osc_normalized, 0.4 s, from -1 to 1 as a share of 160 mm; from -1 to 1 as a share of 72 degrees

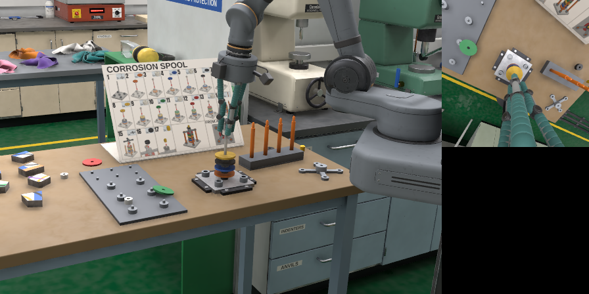R 517 -65 957, 12 -1 -99, 56 -82 8, 18. Camera -2 1298 1401, 35 -88 -32, -93 -37 3

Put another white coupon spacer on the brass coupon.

[0.003, -0.002, -0.163, 0.003, 0.060, 0.001, 0.77]
